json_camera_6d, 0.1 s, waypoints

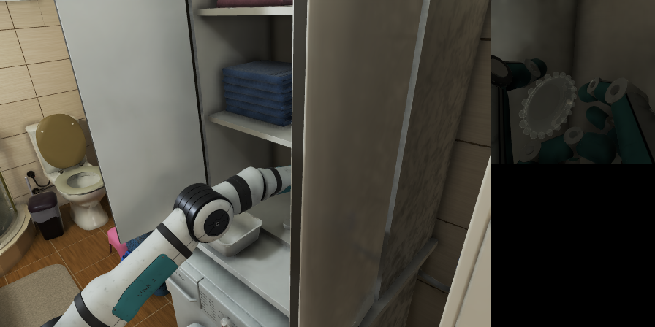R 289 80 1161, 21 24 95, 96 -24 -15, 73, tips 0 -55 146, 22 -7 146, 13 19 147, -33 44 147, 20 7 93. Camera 660, -5 -90 -44
{"arm": {"position": [0.289, 0.080, 1.161], "rotation": [-0.192, -0.940, 0.283, 0.959, -0.242, -0.151], "gripper": 0.073, "thumb": [0.000, -0.055, 0.146], "index": [0.022, -0.007, 0.146], "middle": [0.013, 0.019, 0.147], "ring": [-0.033, 0.044, 0.147], "little": [0.020, 0.007, 0.093]}}

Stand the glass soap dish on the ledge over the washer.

{"arm": {"position": [0.294, 0.086, 1.170], "rotation": [-0.192, -0.940, 0.283, 0.959, -0.242, -0.151], "gripper": 0.072, "thumb": [0.000, -0.056, 0.146], "index": [0.022, -0.007, 0.146], "middle": [0.013, 0.018, 0.147], "ring": [-0.033, 0.045, 0.146], "little": [0.020, 0.007, 0.094]}}
